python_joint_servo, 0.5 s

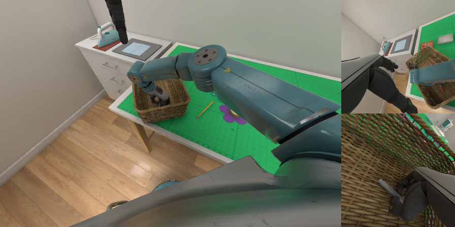R joints 92 -2 -115 49 -84 95 -16, 539 -95 8, 7 16 -98, -40 -90 -17, 5, tips 18 32 106, 18 59 108, 6 44 65. L joints 130 10 -81 90 86 -98 79, 462 -14 401, 0 0 -100, -100 0 0, 96, tips 15 12 123, 21 -106 124, 4 -106 125. Torso joints 314. Camera 135 -23 496, 55 -18 -82, -32 -95 0
right.servo_j([1.613, -0.028, -2.004, 0.860, -1.469, 1.650, -0.271])
right.gripper.move(0.005)
right.move_thumb(0.018, 0.032, 0.106)
right.move_index(0.018, 0.059, 0.108)
right.move_middle(0.006, 0.044, 0.065)
left.servo_j([2.265, 0.178, -1.417, 1.563, 1.498, -1.710, 1.375])
left.gripper.move(0.096)
left.move_thumb(0.015, 0.012, 0.123)
left.move_index(0.021, -0.106, 0.124)
left.move_middle(0.004, -0.106, 0.125)
torso.move(0.314)

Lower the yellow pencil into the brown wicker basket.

right.servo_j([1.690, 0.027, -1.974, 0.966, -1.439, 1.701, -0.226])
right.gripper.move(0.009)
right.move_thumb(0.018, 0.030, 0.106)
right.move_index(0.018, 0.064, 0.108)
right.move_middle(0.006, 0.043, 0.074)
left.servo_j([2.265, 0.177, -1.417, 1.563, 1.498, -1.711, 1.375])
